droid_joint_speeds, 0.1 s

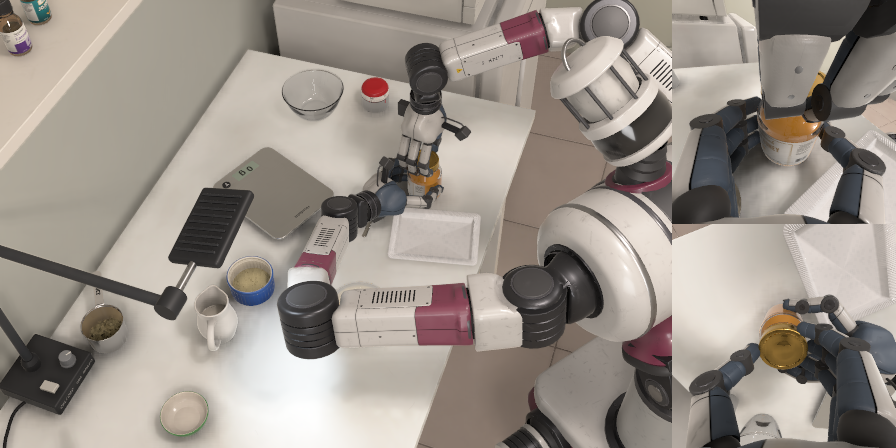R joints 151 -9 61 67 130 75 128, 647 105 103, 0 0 -100, -43 90 0, 52, tips 0 -36 144, 23 23 146, 0 33 146, -23 26 147. L joints 113 60 76 103 -8 -32 -12, 653 113 42, 19 -94 -28, -98 -19 0, 61, tips 0 46 144, 23 -32 147, 0 -33 147, -23 -33 147. Torso joints 44. Camera -317 821 1379, 56 -29 -77, -53 -84 -7

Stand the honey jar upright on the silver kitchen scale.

[0.00, 0.00, 0.00, 0.00, 0.00, 0.00, 0.00, 0.70, 0.000, -0.141, 0.035, 0.000, 0.065, 0.020, 0.000, 0.080, 0.020, 0.000, 0.090, 0.025, 0.00, 0.00, 0.00, 0.00, 0.00, 0.00, 0.00, 0.63, 0.000, 0.000, 0.000, 0.000, 0.000, 0.000, 0.000, 0.000, 0.000, 0.000, 0.000, 0.000, 0.000]
